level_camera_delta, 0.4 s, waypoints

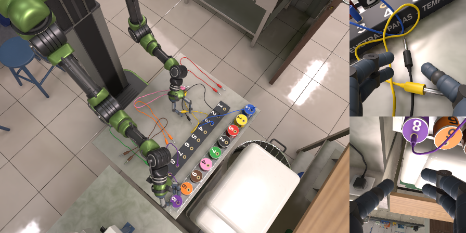R 0 1148 29, 39 85 -36, 44 17 88, 36, tips 0 -27 146, 12 26 147, -12 26 146. L 70 1331 497, 46 57 -67, -89 33 -32, 36, tips 0 27 145, 12 -26 146, -12 -26 147. Base. Camera 1369, 1 94 33, 100 -1 0

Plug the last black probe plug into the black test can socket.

R500500500t500500500i500500500m500500500 L507505487499504500490t500494500i500506500m500506500 B500500500
